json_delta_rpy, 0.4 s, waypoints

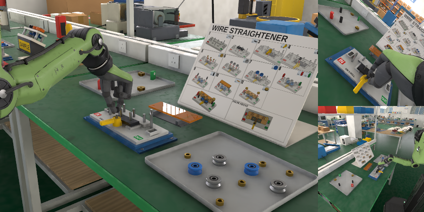R 402 -206 77, 0 0 -100, 99 -16 0, 2, tips 9 35 123, 16 59 125, 6 45 63, -10 43 56. Base. Camera -321 -765 423, 81 47 -35, 50 -86 1

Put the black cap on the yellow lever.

{"arm": {"position": {"x": 0.0, "y": 0.0, "z": -8.0}, "rotation": {"roll": 0.0, "pitch": 0.1, "yaw": 0.2}, "grip": 0.00, "thumb": {"thumb_x": 7.8, "thumb_y": 25.8, "thumb_z": -10.7}, "index": {"index_x": 4.7, "index_y": -25.3, "index_z": -11.8}, "middle": {"middle_x": -0.1, "middle_y": -1.1, "middle_z": 1.2}, "ring": {"ring_x": 0.0, "ring_y": -0.3, "ring_z": -0.1}}, "base": {"forward": -0.2, "left": 0.0, "turn_left": 0.0}}
